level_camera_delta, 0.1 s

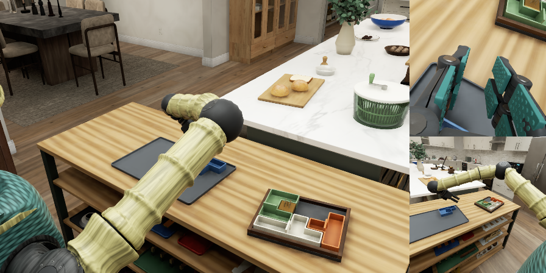R 24 713 1230, 69 66 -30, -40 0 -92, 31. Camera 846, -1 47 88, 100 2 0

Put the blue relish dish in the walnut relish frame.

R465507536500514500500
